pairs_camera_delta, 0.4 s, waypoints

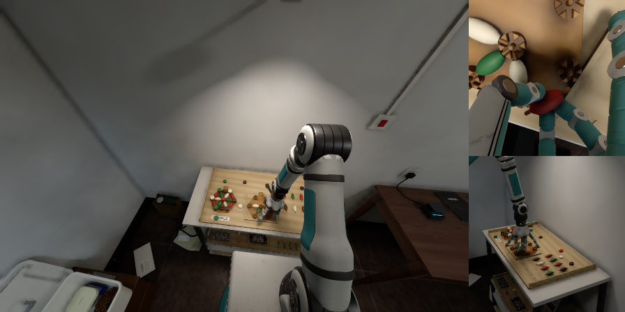R 223 322 929, 0 71 71, 81 41 -41, 17, tips 0 -17 146, 93 -30 144, 9 14 146, -9 13 146, -97 -32 142. Base. Camera 954, 0 -70 -71

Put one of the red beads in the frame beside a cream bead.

position x=-3 y=+0 z=+3 rotation rx=+0.4 ry=+0.6 rz=+0.9 grip=-15 thumb thumb_x=+0 thumb_y=+10 thumb_z=-5 index index_x=+0 index_y=+0 index_z=+0 middle middle_x=-5 middle_y=-7 middle_z=-4 ring ring_x=+5 ring_y=-8 ring_z=-4 little little_x=-4 little_y=-1 little_z=-3
